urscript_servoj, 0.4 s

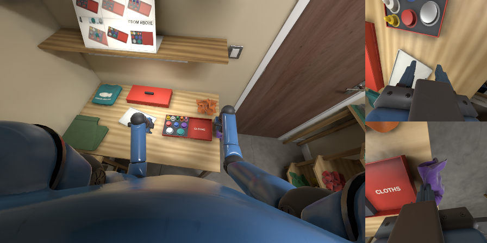R joints -2 19 74 2 -93 1, 551 -195 46, 0 3 -100, 0 -100 -3, 3. L joints 13 -4 112 3 -93 -102, 454 287 101, 26 0 -97, -97 0 -26, 51. Torso joints 756. Base. Camera 97 9 866, 50 7 -86, 14 -99 0
servoj([-0.0277, 0.3264, 1.3003, 0.0323, -1.6220, 0.0261]) # right
rq_move(246) # right
servoj([0.2191, -0.0759, 1.9542, 0.0539, -1.6196, -1.7792]) # left
rq_move(117) # left
set_torso([0.756])
set_base([0.000, 0.000, 0.0000])

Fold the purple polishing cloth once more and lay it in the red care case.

servoj([-0.1647, 0.3507, 1.2683, -0.1396, -1.6415, 0.1544]) # right
rq_move(255) # right
set_base([0.000, 0.000, 0.0001])
